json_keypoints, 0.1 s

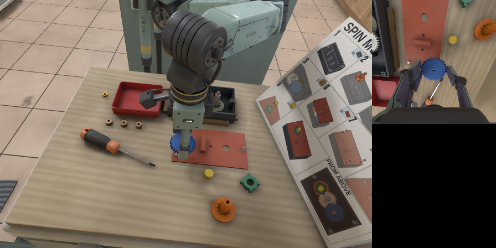R 734 117 93, -2 -1 -100, 99 17 -2, 58. Base. Camera 1032 135 516, -63 -3 -78, -14 99 7
{"arm": {"points": [735.6, 117.9, 212.7, 695.3, 110.6, 93.4, 772.2, 123.5, 92.1]}, "base": [0.0, 0.0, 0.000]}

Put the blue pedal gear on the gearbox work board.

{"arm": {"points": [781.3, 119.8, 193.2, 744.9, 113.6, 73.3, 817.3, 125.7, 73.1]}}
